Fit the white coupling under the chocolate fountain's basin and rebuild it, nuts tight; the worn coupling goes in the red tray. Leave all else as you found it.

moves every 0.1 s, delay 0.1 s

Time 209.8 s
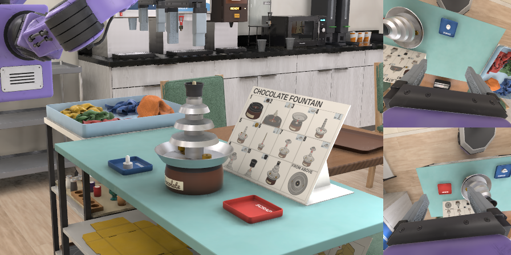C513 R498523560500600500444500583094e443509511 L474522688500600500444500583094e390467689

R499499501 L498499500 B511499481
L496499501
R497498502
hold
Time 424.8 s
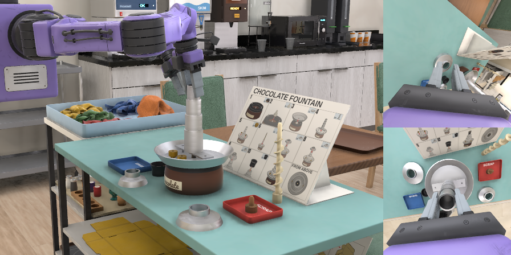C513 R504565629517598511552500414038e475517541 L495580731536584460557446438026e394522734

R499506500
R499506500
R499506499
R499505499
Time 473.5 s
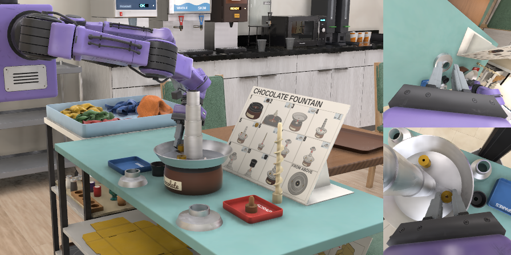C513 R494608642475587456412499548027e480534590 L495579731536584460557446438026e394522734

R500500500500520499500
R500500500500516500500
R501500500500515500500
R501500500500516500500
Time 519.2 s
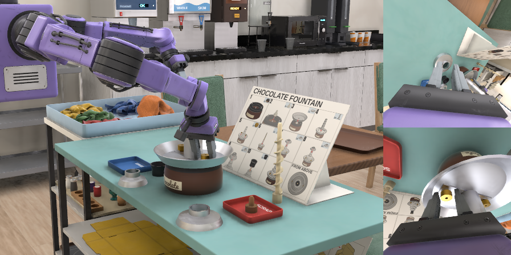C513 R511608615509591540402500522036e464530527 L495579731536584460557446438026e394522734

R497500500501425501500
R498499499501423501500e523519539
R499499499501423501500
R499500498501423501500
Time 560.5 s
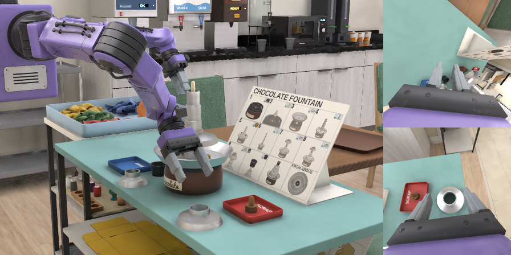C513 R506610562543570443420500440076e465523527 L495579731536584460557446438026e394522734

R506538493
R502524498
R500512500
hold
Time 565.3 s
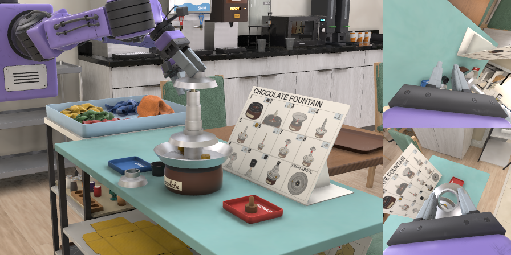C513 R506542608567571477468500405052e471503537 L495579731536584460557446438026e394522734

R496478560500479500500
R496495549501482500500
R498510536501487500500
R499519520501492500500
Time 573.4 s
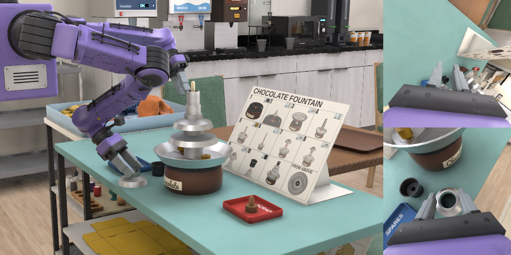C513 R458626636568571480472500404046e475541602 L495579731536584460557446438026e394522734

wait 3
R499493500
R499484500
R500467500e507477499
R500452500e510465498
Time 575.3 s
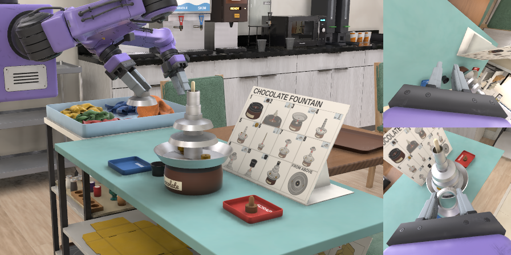C513 R471559634568571484478500402046e479495574 L495579731536584460557446438026e394522734

R558452490500493499500e499519440
R560456489500493499500
R559461488499493499500
R555469489499494499500
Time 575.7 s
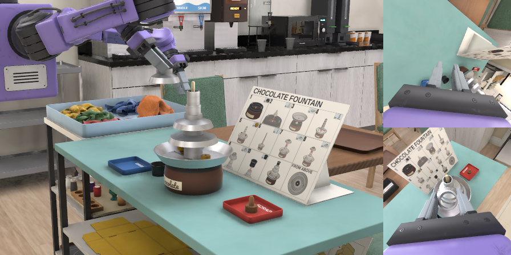C513 R489543631569571490486500401046e479501556 L495579731536584460557446438026e394522734

R544486491500495499500
R533504494500496499500
R519515496
R510518498
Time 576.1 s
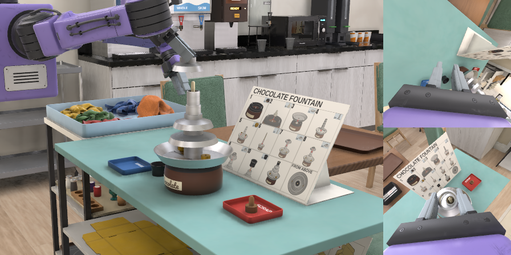C513 R503539628570571493491500400046e478508549 L495579731536584460557446438026e394522734

R503514500
R500509500
hold
R499502500
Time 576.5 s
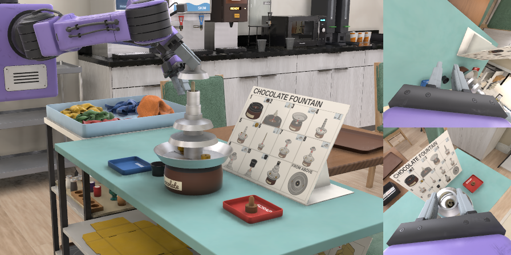C513 R505543628570571494492500400046e478509548 L495579731536584460557446438026e394522734

Re501506500
hold
hold
hold
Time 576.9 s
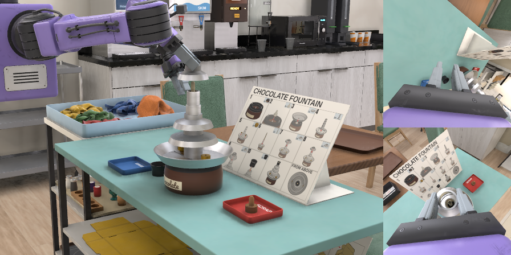C513 R505544628570571494492500400046e478511549 L495579731536584460557446438026e394522734

hold
R500504500
R500510500
R500520500
R500528501
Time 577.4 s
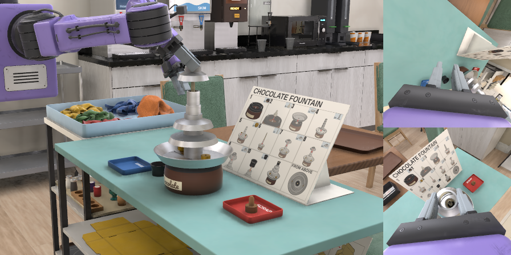C513 R505546628570571494492500400046e478512549 L495579731536584460557446438026e394522734

R500530501
R500528500
R500521500
R500516500
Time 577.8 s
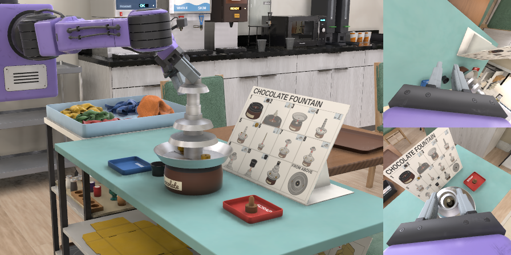C513 R505555628570571494492500400046e478515549 L495579731536584460557446438026e394522734

R500511500
R500508500
hold
hold
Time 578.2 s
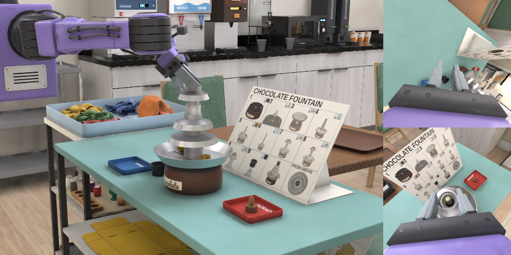C513 R505559628570571494492500400046e478516549 L495579731536584460557446438026e394522734

hold
R499506500
R499513500
R499520500
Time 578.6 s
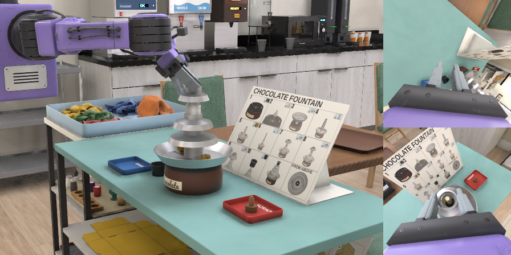C513 R505560628570571494492500400046e478517549 L495579731536584460557446438026e394522734

R500522500e501511500
R500520500e501510500
R500514500e499508499
R500508500
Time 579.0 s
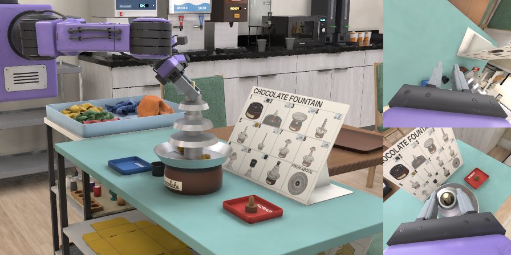C513 R505567628570571494492500400046e479520549 L495580731536584460557446438026e394522734

hold
hold
hold
R499501500500499500525
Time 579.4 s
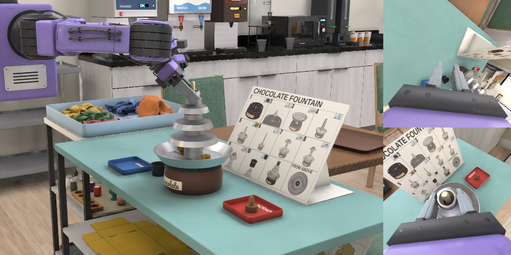C513 R505568628571571494492500400046e479520549 L495579731536584460557446438026e394522734

hold
hold
R500500500
R499499500
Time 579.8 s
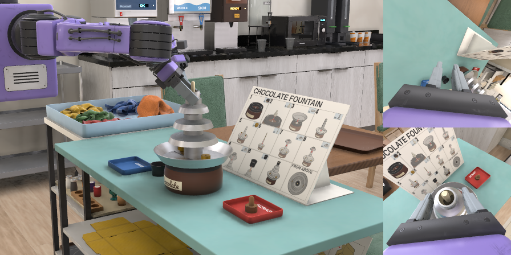C513 R505568628571571495492500400071e479520549 L495579731536584460557446438026e394522734

R496496500
R491490500
R481480501
R471471503
R460464506500501500500
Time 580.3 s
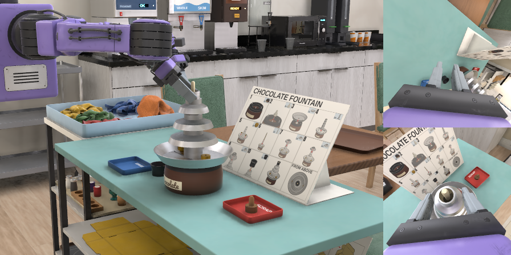C513 R502564628571571495493500400071e479518550 L495579731536584460557446438026e394522734

R454462511500502500503
R450471521500505500500e507459549
R451484532499507500506e505455568
R458501543499510500500e500460583
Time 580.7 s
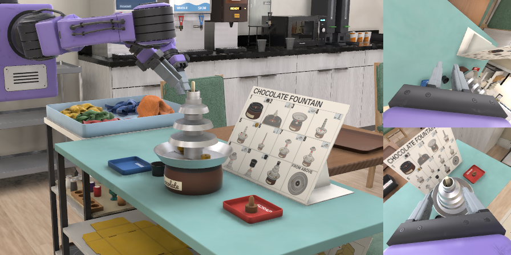C513 R487554633570571493490501401077e481506563 L495579731536584460557446438026e394522734

R468514550499513500503e494470588
R481527552500514500500e492490581
R492537549500513500500e492510570
R499550537500509501500e496529551
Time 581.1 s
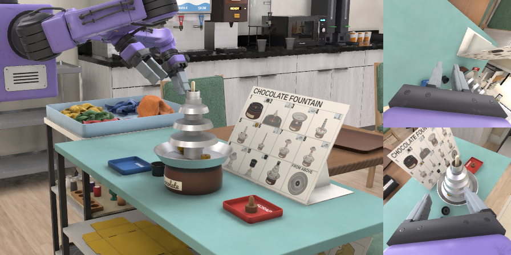C513 R477558649569570483476500403080e479499590 L495579731536584460557446438026e394522734

R502560524501506501500e499542535
R502566512e502548519
R501569504e502552511
R500570501e500553507 Le500500500
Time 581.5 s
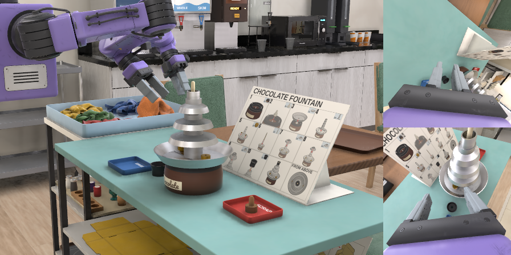C513 R478577657567571477469500405080e479513600 L495580731536584460557446438026e394522734

R499571500e498552505
R499571499e495552504
R500571499e492551504
R500567499e490548503
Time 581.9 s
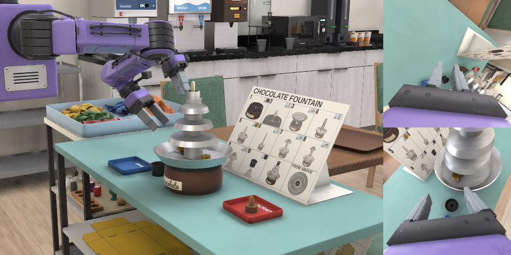C513 R478599657567571477468500405080e478529602 L495579731536584460557446438026e394522734

R500560499e490540502
R499546499e491530502
R499532499
R500518499
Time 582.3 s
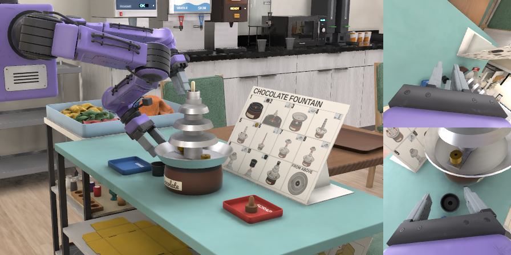C513 R478618657567571478469500405080e474540603 L495579731536584460557446438026e394522734

R500509499
hold
hold
hold
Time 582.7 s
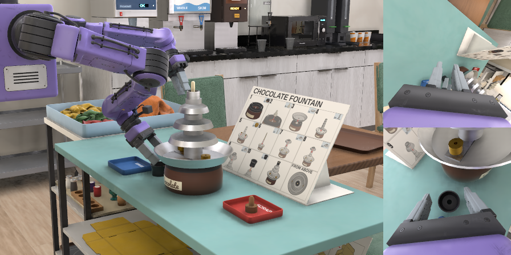C513 R478621657567571478469500405080e474541603 L495579731536584460557446438026e394522734

R500501500
R500503500
R500505499
R499506499
R499507499
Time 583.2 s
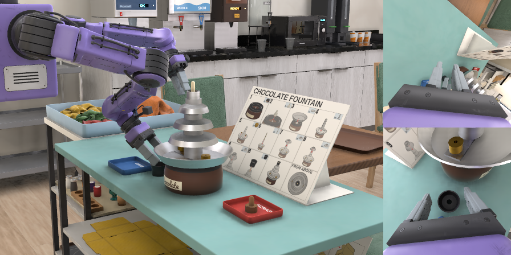C513 R478622657567571478469500405080e474542603 L495579731536584460557446438026e394522734

R499507500
R500508500
R500508500
R500508500
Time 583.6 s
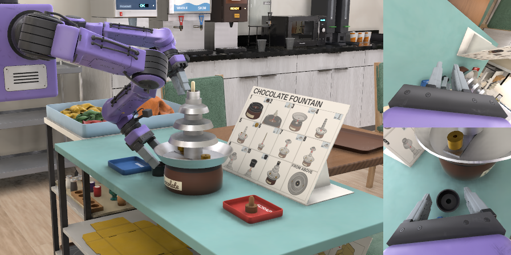C513 R477624657567571478469500405080e473543604 L495579731536584460557446438026e394522734

R500507500
R500507500e497507500
R500507500
R500508500
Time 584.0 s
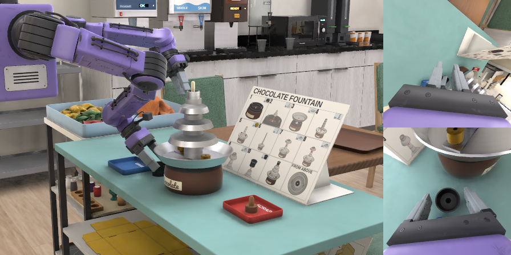C513 R477627657567571478469500405080e472545604 L495579731536584460557446438026e394522734

R500508499
R500507500
R500505500
R500503500
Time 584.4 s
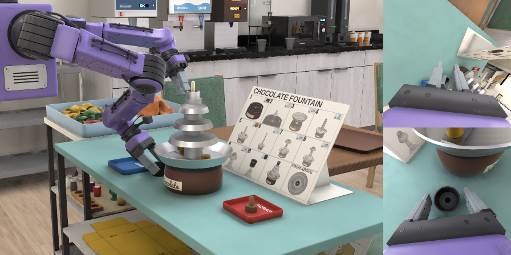C513 R478629657567571478469500405080e472546604 L495579731536584460557446438026e394522734

hold
R500500500500500500465
R500500500
hold
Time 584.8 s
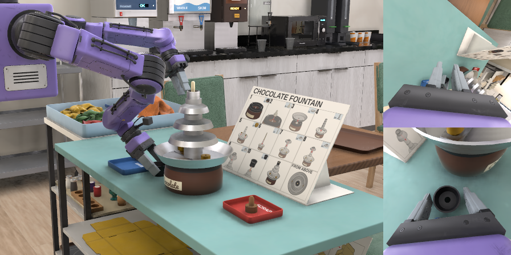C513 R478630656567571478469500405056e472546604 L495579731536584460557446438026e394522734

hold
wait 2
R500494500
R500486500
R500471500e508486496
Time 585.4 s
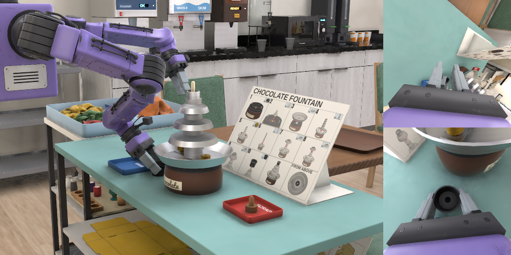C513 R478628657567571478469500405056e472545604 L495579731536584460557446438026e394522734

R500458500e511479494
R500445499e513471493
R500436500e513463494
R500431499e512457495
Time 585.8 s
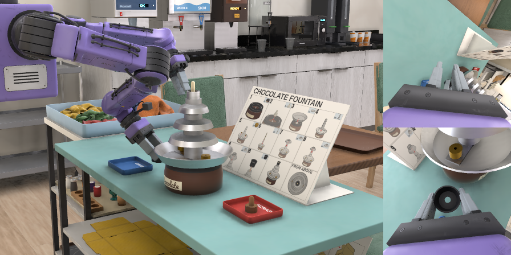C513 R478613657567571479470501405056e476537601 L495579731536584460557446438026e394522734

R500430500e510455495
R501430500e507451497
R503430501e505451495 Le501500500
R509431502499500499500e504454491
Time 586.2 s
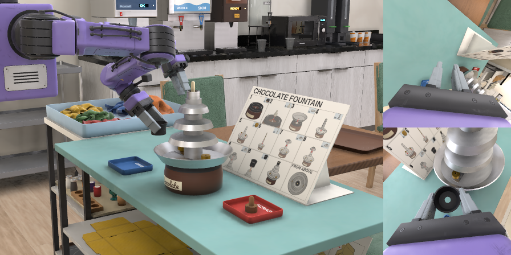C513 R478590657567571479470501405056e479522599 L495579731536584460557446438026e394522734

R517433504499499499500e503460487
R529439506499498500500e503472484
R541446509499497500500e505485479
R552456512500496500500e505499481
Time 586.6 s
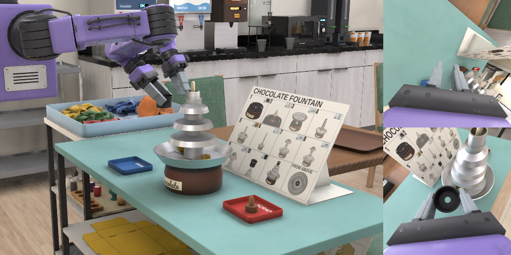C513 R485570659567571480471500404056e480511594 L495579731536584460557446438026e394522734

R558466513500495500500e506511480
R561471507500494499500e506514478
R558473499500493499500e506514474
R546473483500492499500e506508464
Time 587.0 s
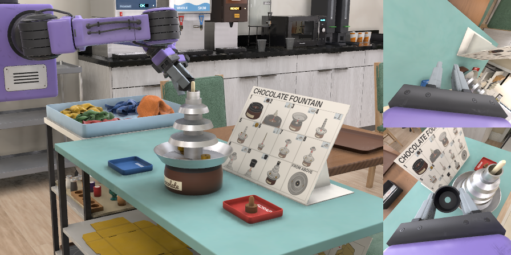C513 R504559661568571483477499403056e482515588 L495580731536584460557446438026e394522734

R531473467501492499500e505502452
R511474452501493499500e503498440
R497476443500494499500
R487478440499494500500
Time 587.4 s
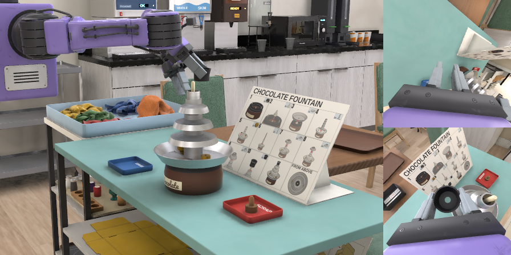C513 R511551649570571490486501401056e483515571 L495579731536584460557446438026e394522733

R483481441499495500500
R484487450499496501500
R487493460e488501458
R492501475499499501500
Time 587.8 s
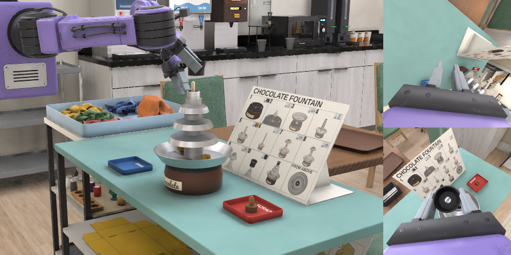C513 R506546632570571494491500400056e480513552 L495579731536584460557446438026e394522733

R496507487
R498508496500500500500
hold
R499503499
